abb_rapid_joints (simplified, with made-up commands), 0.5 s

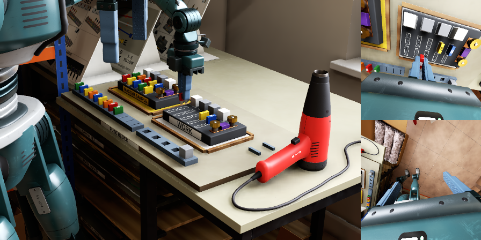R joints -20 134 32 103 -49 86 -148, 405 -299 1249, 0 0 -100, 0 -100 0, 110. L joints 69 89 -100 116 76 -63 82, 305 418 895, -2 -1 -100, 78 -63 -1, 8. Torso joints 483. Base. Camera 700 -1094 1491, -24 89 -40, 96 26 1
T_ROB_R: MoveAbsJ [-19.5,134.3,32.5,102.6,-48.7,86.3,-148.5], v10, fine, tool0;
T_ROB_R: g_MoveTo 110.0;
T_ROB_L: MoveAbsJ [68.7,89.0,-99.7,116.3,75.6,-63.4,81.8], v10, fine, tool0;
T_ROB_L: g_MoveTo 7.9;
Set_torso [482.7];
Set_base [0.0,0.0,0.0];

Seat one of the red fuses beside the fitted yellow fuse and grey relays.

T_ROB_L: MoveAbsJ [66.5,81.9,-99.6,105.5,77.0,-60.3,78.4], v100, fine, tool0;
T_ROB_L: g_MoveTo 0.0;
Set_base [-0.2,-0.1,0.0];
